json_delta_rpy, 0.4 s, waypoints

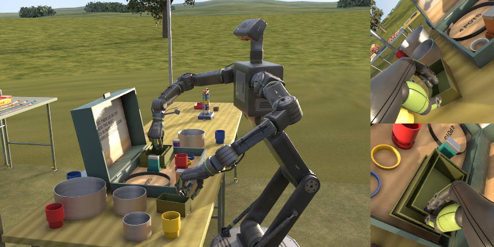R 504 -86 67, -11 -23 -97, 39 89 -26, 1, tips 15 36 125, 23 52 125, 7 53 124, -10 43 56, -22 42 51. L 451 546 79, 20 -10 -97, -87 43 -23, 23, tips 15 -28 124, 24 -66 125, 6 -66 126, -10 -40 66, -22 -39 59. Base. Camera 626 1812 668, -13 -96 -24, -99 14 -2

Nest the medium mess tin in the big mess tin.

{"right": {"position": {"x": 1.9, "y": 4.4, "z": 15.3}, "grip": 0.14, "thumb": {"thumb_x": 0.0, "thumb_y": -4.0, "thumb_z": -1.0}, "index": {"index_x": -0.2, "index_y": 8.1, "index_z": -0.3}, "middle": {"middle_x": 0.0, "middle_y": 7.0, "middle_z": 0.0}, "ring": {"ring_x": 0.0, "ring_y": -2.3, "ring_z": 7.5}, "little": {"little_x": 0.9, "little_y": -2.3, "little_z": 6.2}}, "left": {"position": {"x": -0.1, "y": -0.1, "z": 0.0}, "rotation": {"roll": -0.1, "pitch": 0.2, "yaw": 0.0}, "thumb": {"thumb_x": -0.1, "thumb_y": -0.1, "thumb_z": 0.0}, "index": {"index_x": -0.1, "index_y": 0.2, "index_z": 0.0}, "middle": {"middle_x": 0.0, "middle_y": 0.1, "middle_z": 0.0}, "ring": {"ring_x": -0.1, "ring_y": -0.9, "ring_z": -0.6}, "little": {"little_x": -0.1, "little_y": -0.2, "little_z": -0.6}}, "base": {"forward": 0.1, "left": 0.4, "turn_left": 0.0}}
